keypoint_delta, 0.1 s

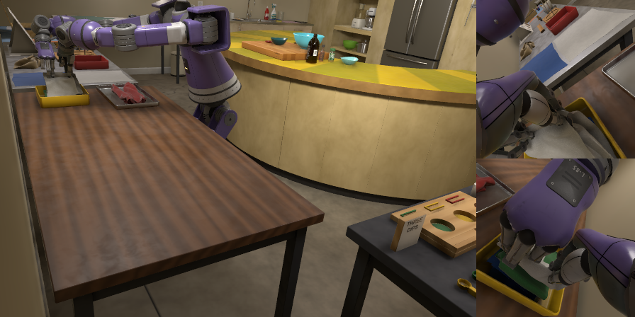R -797 422 1678, -5 100 -3, 51 0 -86, 0, tips 14 39 126, 24 48 125, 6 51 126, -10 43 56. L -731 421 1719, -5 100 -3, 51 0 -86, 0, tips 14 -39 126, 24 -52 126, 6 -54 127, -10 -43 56. Base. Camera 1409, 3 41 91, 100 -8 0

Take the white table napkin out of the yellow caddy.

R501497500t503517494i498494497m500494496r499499500 L499497499502499500502500500t502482494i498508497m499508496r500501501
